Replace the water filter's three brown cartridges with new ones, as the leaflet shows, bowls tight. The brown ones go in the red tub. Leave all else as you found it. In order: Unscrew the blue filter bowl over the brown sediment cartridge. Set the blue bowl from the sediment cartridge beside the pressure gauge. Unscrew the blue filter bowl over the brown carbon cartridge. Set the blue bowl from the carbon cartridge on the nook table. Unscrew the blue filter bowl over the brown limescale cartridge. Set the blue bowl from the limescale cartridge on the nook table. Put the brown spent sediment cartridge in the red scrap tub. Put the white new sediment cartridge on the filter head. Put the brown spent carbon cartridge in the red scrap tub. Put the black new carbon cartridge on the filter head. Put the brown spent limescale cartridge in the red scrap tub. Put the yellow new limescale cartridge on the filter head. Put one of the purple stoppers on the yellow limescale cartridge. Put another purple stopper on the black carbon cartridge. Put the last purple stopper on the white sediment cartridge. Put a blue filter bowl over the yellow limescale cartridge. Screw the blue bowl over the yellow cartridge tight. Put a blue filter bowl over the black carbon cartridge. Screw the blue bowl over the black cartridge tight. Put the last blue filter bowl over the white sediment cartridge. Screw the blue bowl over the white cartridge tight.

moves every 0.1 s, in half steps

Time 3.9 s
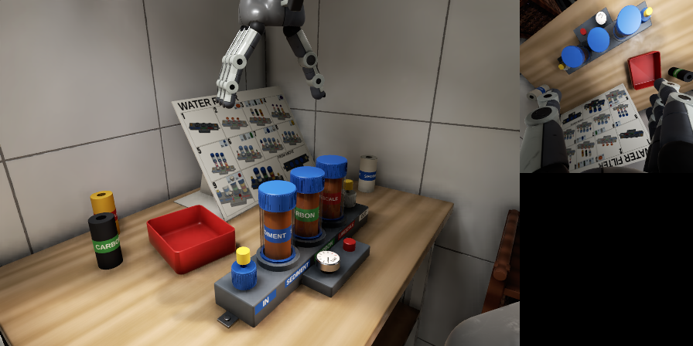C520 R503513406500600500405500469152t500408676i530590678m500590678r470590678e552425322

Rt500501500i500499500m500499500r500499500
R501504493500518500500t500509500i500491500m500491500r500491500
R501508480500546500500t500512500i500488500m500488500r500488500
R500512472500568500500t500511499i500489499m500489499r500489499
R500512466500582500500t500508499i500490499m500490499r500490499
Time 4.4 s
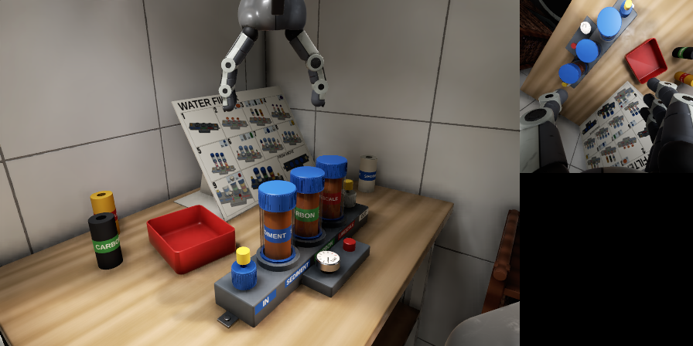C520 R503515401500600500400500508133t500420676i530577678m500577678r470577678e552424319

R500514469500590500500t500507500i500489500m500489500r500489500
R500512469500592500500t500506500i500488500m500488500r500488500
R500512472500592500500t500507500i500488500m500488500r500488500
R499512473500592500500t500507499i500488500m500488500r500488500
R502512473500590500500t500508499i500488500m500488500r500488500
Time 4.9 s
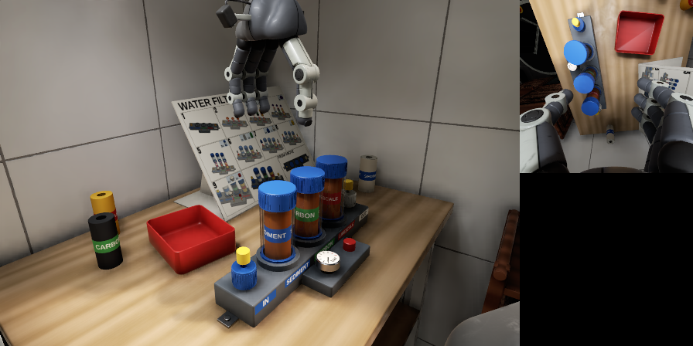C520 R503519393500600500444500583106t500430676i530559678m500559678r470559678e551421312

R500510474500590500500t500509500i500488500m500488500r500488500
R500510474500592500500t500510500i500488500m500488500r500488500
R500512474500592500500t500511500i500495500m500495500r500495500
R499510476500592500500t500511500i500495500m500495500r500495500
R499508476500592500500t500511500i500496500m500496500r500496500
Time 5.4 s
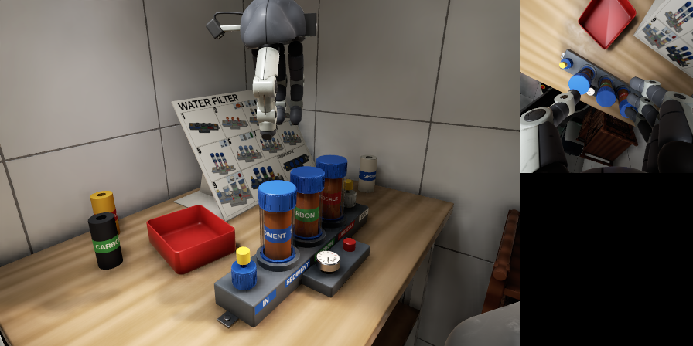C520 R503522386500600500529500596080t500443676i530547678m500547678r470547678e551419307

R500510474500590500500t500510500
R500512474500592500500t500501500i500499500m500499500r500499500
R500512474500592500500t500509499i500493499m500493499r500493499
R499510476500590500500t500505500i500499500m500499500r500499500
R499510476500588500500
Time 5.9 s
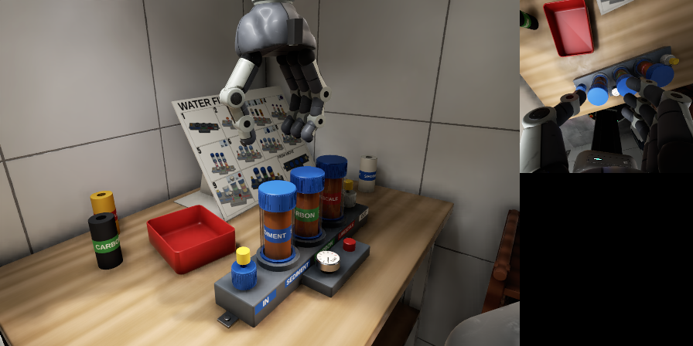C520 R503525379500600500592500539066t500453676i530542678m500542678r470542678e552418302

R502512473500588500500t500502500
R500512472502588501500
R500512472500588500500
R500514469500588500500
R499514470500582500500
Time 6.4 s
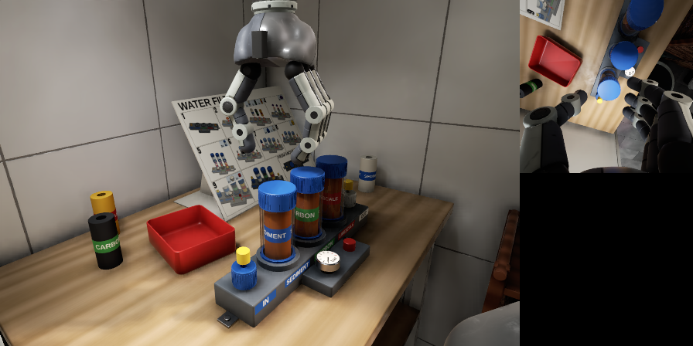C520 R503529371500600500590500456066t500454676i530543678m500543678r470543678e553417298

R500510474500560500500
R501506483500538500500
R501502493500518500500
R500500497
hold
R500500500500500500500
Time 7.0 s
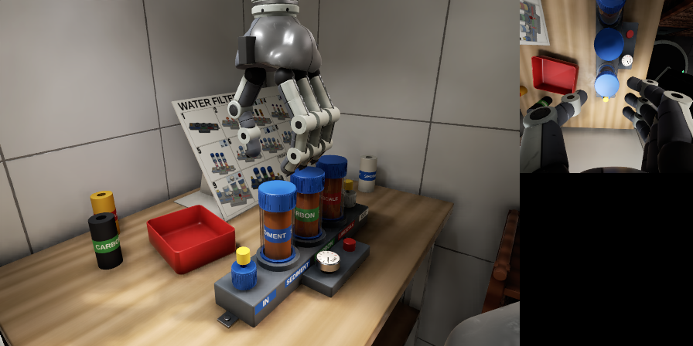C520 R503530367500600500576500435066t500454676i530543678m500543678r470543678e555416296

hold
hold
R501522498498496499500
R503546497498492499500
R501556498
R500550500
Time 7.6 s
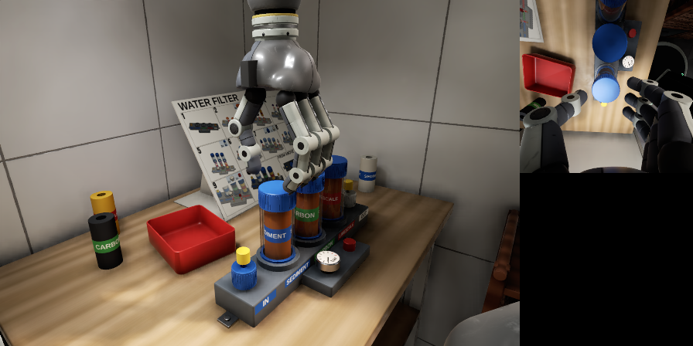C520 R503538367501600500578499438066t500454676i530543678m500543678r470543678e551417299

R500538500
R500522500t500504500i500496500m500496500r500496500
R501508498502498501500t500505500i500495500m500495500r500495500
R501502498502496501500t500505500i500495500m500495500r500495500
Rt500505500i500495500m500495500r500495500
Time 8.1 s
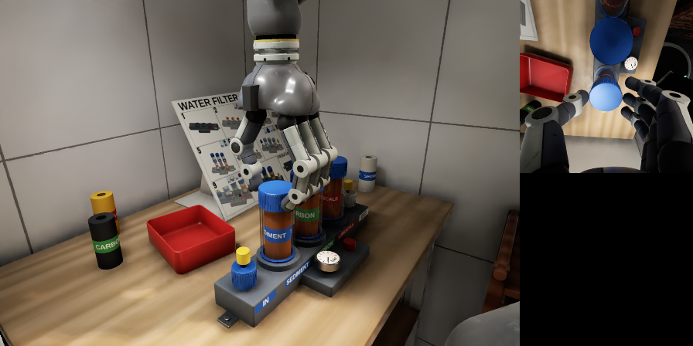C520 R503544367500600500579500439058t500458676i530539678m500539678r470539678e549418300

Rt500505500i500495500m500495500r500495500
Rt500500501i500495500m500495500r500495500
Rt500499500i500495500m500500499r500495500
Ri500495500r500495500
Ri500495500m500501500r500495500
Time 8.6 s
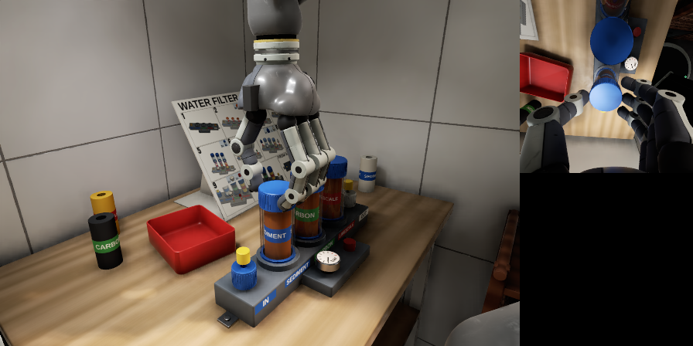C520 R503544367500600500579500439056t500458676i530532678m500538678r470532678e549418300

Ri500495500r500495500
Ri500495500r500495500
Ri500495500r500495500
Ri500495500r500495500
Ri500495500r500495500
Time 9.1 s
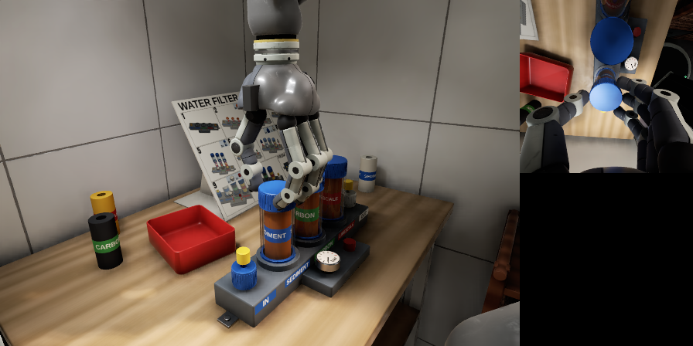C520 R503544367500600500579500439057t500458676i530525678m500538678r470525678e549418300

Ri500495500r500495500
R500500500500494500500i500499500r500495500
R500500500500472500500r500495500
R499500502500446500500i500501500r500495500
R500500503500422500500r500495500
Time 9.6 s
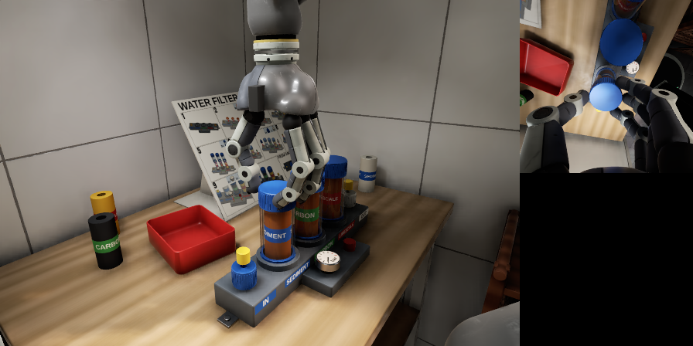C520 R503544367500600500591500458057t500458676i530525679m500538678r470517678e550418301

R500500503500406500500r500495500
R502498504500402500500t500503500i500496499m500498500r500499500
R502498504500402500500t500516496i500489496m500491498r500495497
R499498507500400500500t500528492i500482494m500485497r500492496
R498498506500398500500t500532489i500479493m500482496r500489495
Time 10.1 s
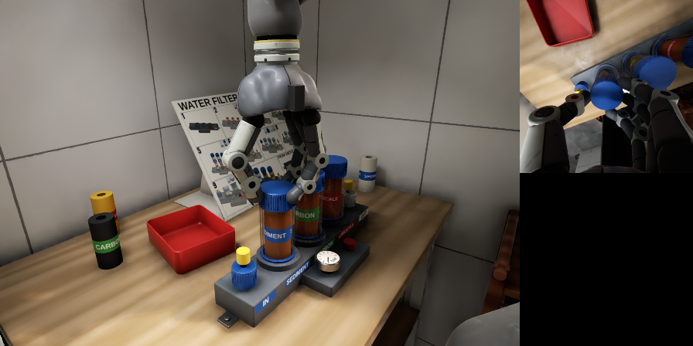C520 R503544366501600499589500546051t500462675i530527679m500537678r470509676e551418302

R498496506500398503500t500530490
R496496505500400503500t500531489i500478493m500481495r500488495
R495496503500400500500
R495496503500398500500
R493496502499400502500
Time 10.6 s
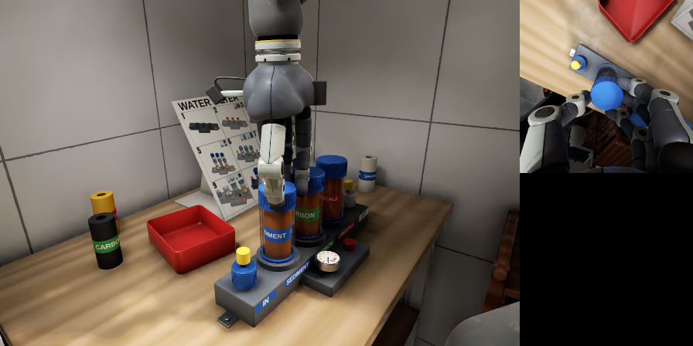C520 R504544367501600500513500599050t500463675i530526678m500537678r470509676e553418303

R492496501499400502500
R491496498499400502500
R493496496499402502500
R493496496499400502500
R492496494498400499500
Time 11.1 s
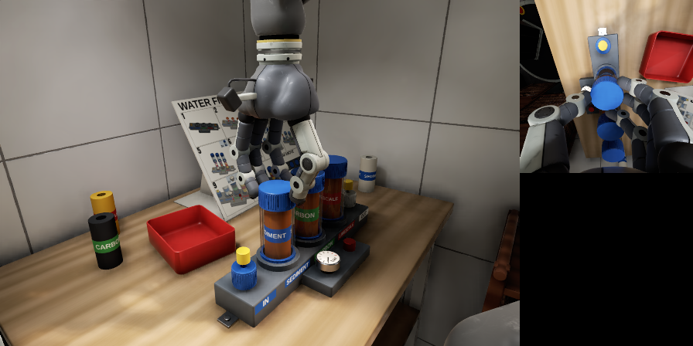C520 R504544368500600500427499568050t500463675i530526679m500537678r470509676e554418304

R494496492498400499500
R495498491497402500500
R496498489497402500500
R498496490498400499500
R499496489498400499500
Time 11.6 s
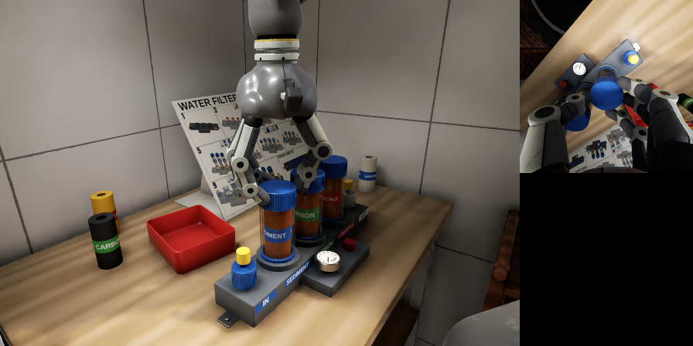C520 R503544369500600500402500479050t500463675i530526679m500537678r470509676e556418306

R502498488498400499500
R502498488498402499500
R503496490498402499500
R505496491500402500500
R506498492500402500500t500530490i500480493m500482496r500489495
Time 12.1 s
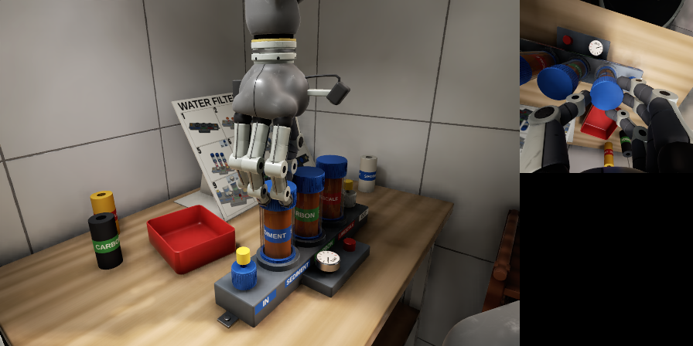C520 R502544368499600500461500408050t500463675i530526679m500536678r470509676e557419307

R508498494500426500500t500515497i500490498m500491499r500495498
R508498494500464497500t500499500i500500501m500501500r500501500
R508498496t500498500i500502500m500502500r500502500
R508498496500500500500t500498500i500503500m500503500r500503500
R510490498500508500500t500498500i500504499m500504500r500504500
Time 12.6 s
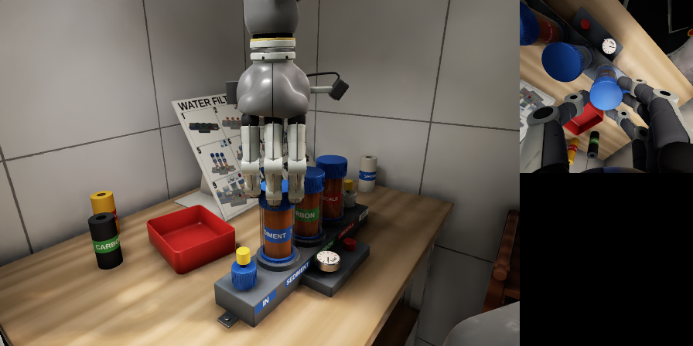C520 R502543367500600500495500400056t500459676i530527679m500538678r470511676e558419307

R508476499500518500500t500492500i500514499m500508500r500516501
R506474499500544500500t500490500i500514499r500522500
R503480500500576500500t500492500m500503500r500531499
R500488500500594500500t500499500m500498500r500520500
R500494500500600500500t500504500r500509501
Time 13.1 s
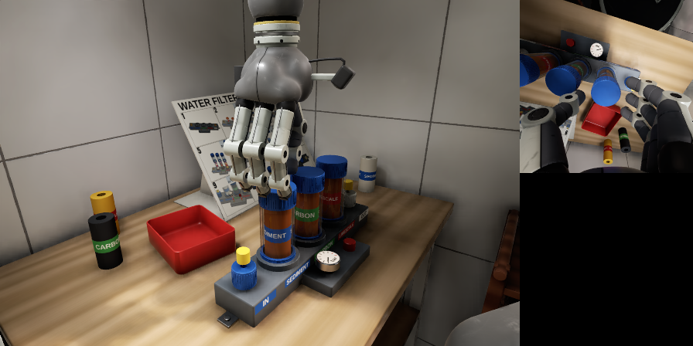C520 R503538367500600500444500417071t500451676i530542678m500545678r470542677e558417303

R500498500500598500500t500505500r500500501
R500500500500598500500r500498501
R500500500500598500500
R500500500500598500500
R500500500500598500500
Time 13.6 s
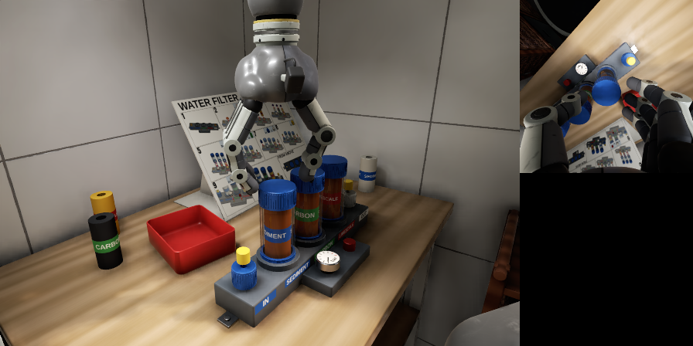C520 R503538367500600500400500497064t500455676i530542678m500543678r470542678e557417303

R500500500500598500500
R500500500500598500500
R500500500500598500500
R500500500500598500500
R500500500500598500500
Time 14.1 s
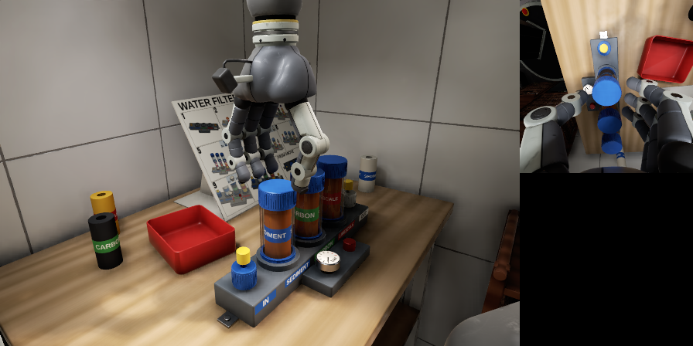C520 R503538367500600500440500580064t500455676i530542678m500543678r470542678e556417302

R500500500500598500500
R500500500500598500500
R500500500500598500500
R500500500500598500500
R501500498500596500500
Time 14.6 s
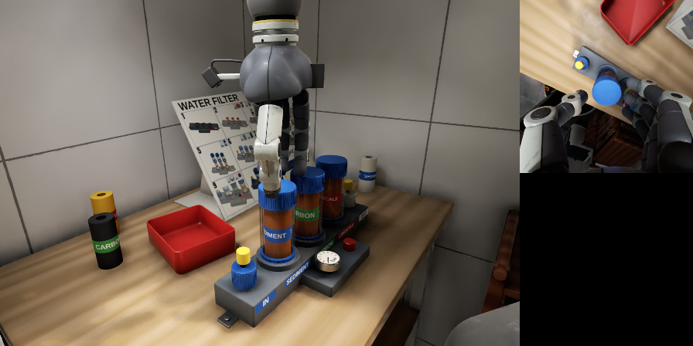C520 R503538367500600499530500595064t500455676i530542678m500543678r470542678e555417301

R501500498500598500500
R500500500500598500500
R500500500501598498500
R500500500501598498500
R500498500500598500500
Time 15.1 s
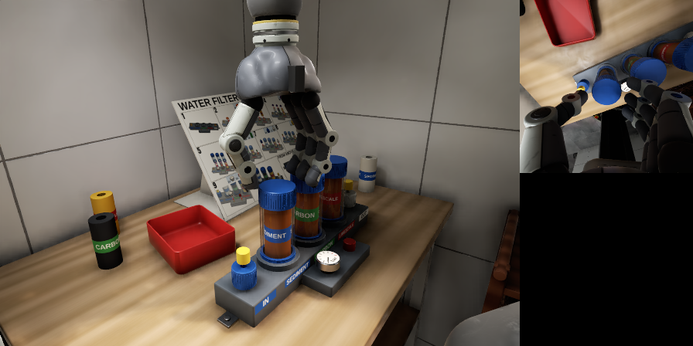C520 R503538367500600500595500531064t500455676i530542678m500543678r470542678e554417301

R500500500500598500500
R500504500500596500500
R500508500500590500500
R500520500501570498500
R500528500501548498500t500505500i500495500m500495500r500495500
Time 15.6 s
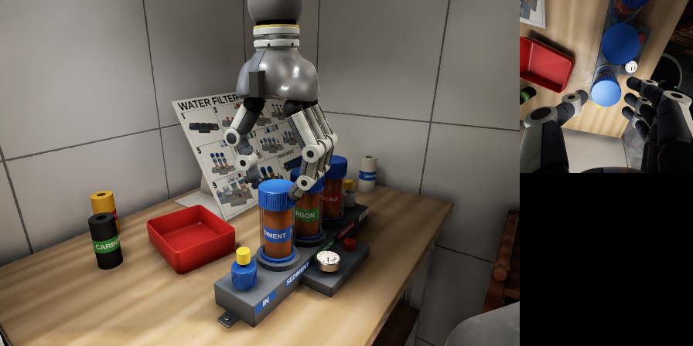C520 R503541367500600500586500449064t500455676i530542678m500543678r470542678e552418301

R500522500500528500500
R500510500502512501500t500505500i500495500m500495500r500495500
Rt500505500i500495500m500495500r500495500
R500502500500500500500t500505500i500495500m500495500r500495500
Rt500499500i500495500m500499500r500495500
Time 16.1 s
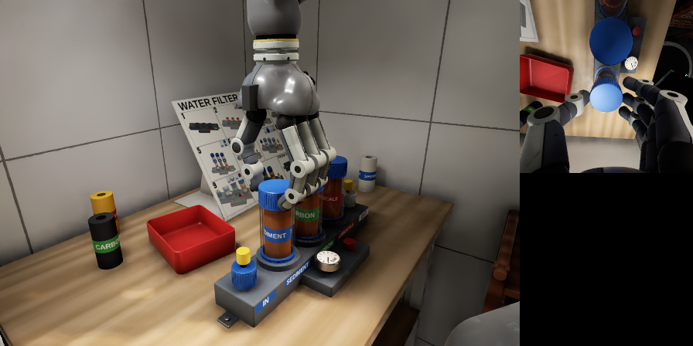C520 R503544367500600500578500438054t500460676i530535678m500537678r470535678e551418302

Rt500499500i500495500r500495500
R501500498i500495500r500495500
Ri500495500r500495500
Ri500495500r500495500
Ri500495500r500495500
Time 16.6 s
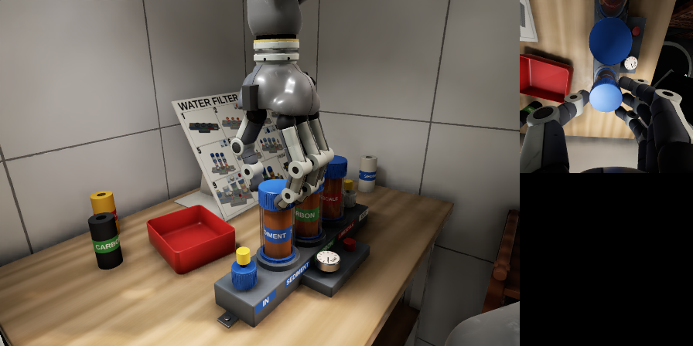C520 R503544367500600500578500438055t500459676i530528678m500537678r470528678e551418302

Ri500495500r500495500
Ri500495500r500495500
R500500500500494500500i500495500r500495500
R500500500500470500500i500499500r500495500
R500500500500442500500r500495500
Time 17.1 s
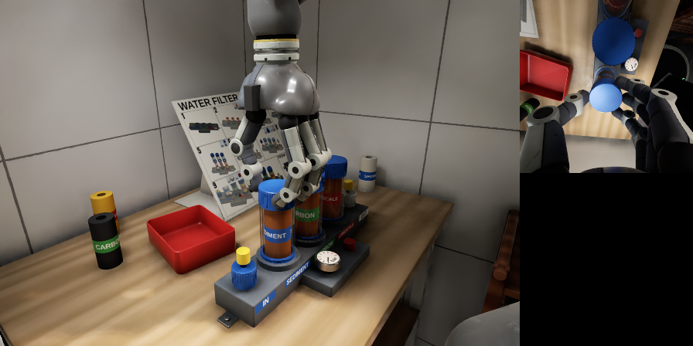C520 R503544367500600500584500446055t500459676i530523678m500537678r470521678e551418302

R500500500500420500500t500507499i500496499m500496500r500497499
R500500500500406500500t500520495i500488496m500490498r500492497
R499500502500402500500t500531490i500482494m500484496r500486494
R499500502500400500500t500533489i500481493m500482496r500485494
R500498500499400502500i500480493m500481495r500484494
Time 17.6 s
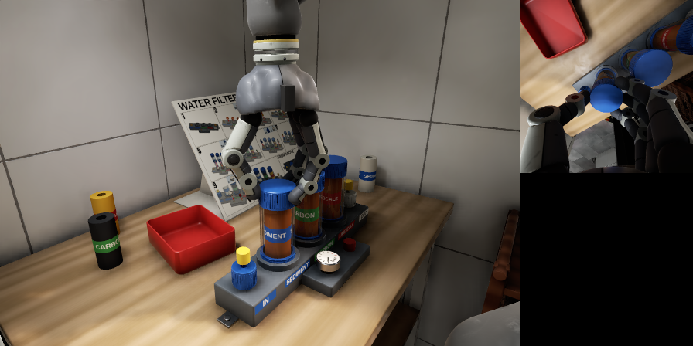C520 R503544367501600500595499530051t500462675i530523678m500536678r470519678e552418303

R500498500499402502500
R500498500499402502500r500484494
R498498499500402500500t500532489
R498498499500402500500
R498498499499400502500
